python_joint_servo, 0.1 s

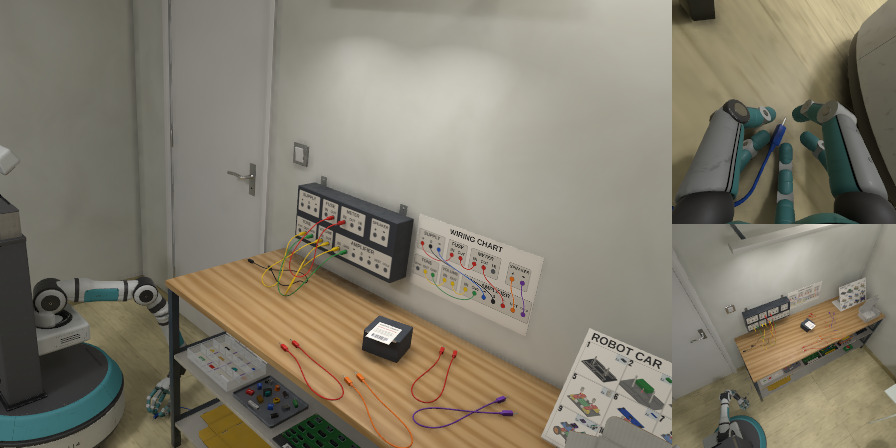R joints 17 89 73 -34 64 -84, 375 -228 28, -70 -31 -65, -20 95 -24, 41, tips 0 -29 147, 28 -9 146, 17 24 146, -13 23 145, -24 -9 146. Torso joints 132. Base. Camera -558 -2087 1688, 68 65 -34, 71 -70 9
arm.servo_j([0.298, 1.556, 1.278, -0.591, 1.112, -1.474])
arm.gripper.move(0.041)
arm.move_thumb(0.000, -0.029, 0.147)
arm.move_index(0.028, -0.009, 0.146)
arm.move_middle(0.017, 0.024, 0.146)
arm.move_ring(-0.013, 0.023, 0.145)
arm.move_little(-0.024, -0.009, 0.146)
torso.move(0.132)
base.move(0.000, 0.000, 0.000)

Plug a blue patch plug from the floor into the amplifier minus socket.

arm.servo_j([0.298, 1.568, 1.268, -0.593, 1.120, -1.473])
arm.gripper.move(0.043)
arm.move_thumb(0.000, -0.036, 0.147)
arm.move_index(0.034, -0.011, 0.146)
arm.move_middle(0.021, 0.030, 0.146)
arm.move_ring(-0.009, 0.013, 0.146)
arm.move_little(-0.016, -0.005, 0.146)
